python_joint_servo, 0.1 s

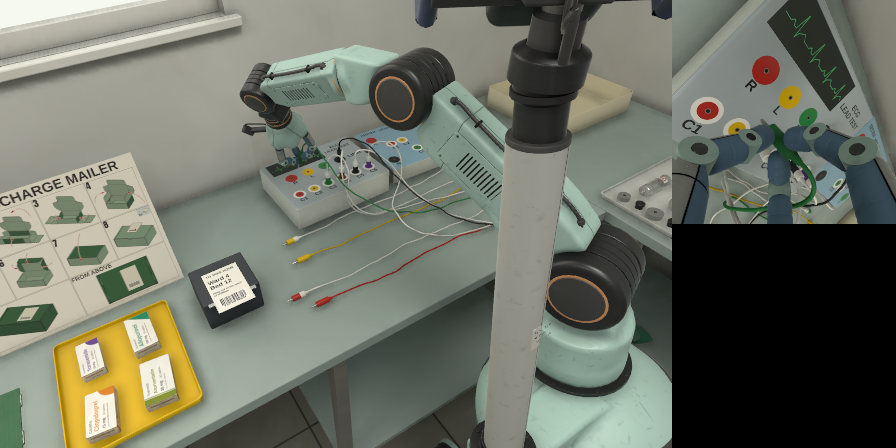R joints -20 44 58 -32 65 101, 660 126 161, 28 -36 -89, 29 -85 43, 11, tips 0 -17 147, 11 2 144, -12 2 144. Torso joints 269. Base. Camera -252 528 785, 67 -36 -65, -52 -85 -6
arm.servo_j([-0.348, 0.764, 1.018, -0.551, 1.132, 1.763])
arm.gripper.move(0.011)
arm.move_thumb(0.000, -0.017, 0.147)
arm.move_index(0.011, 0.002, 0.144)
arm.move_middle(-0.012, 0.002, 0.144)
torso.move(0.269)
base.move(0.000, 0.000, 0.000)

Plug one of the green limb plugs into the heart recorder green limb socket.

arm.servo_j([-0.343, 0.834, 0.990, -0.799, 1.127, 1.785])
arm.gripper.move(0.000)
arm.move_thumb(0.000, -0.018, 0.147)
arm.move_index(-0.003, 0.001, 0.138)
arm.move_middle(0.002, 0.001, 0.138)
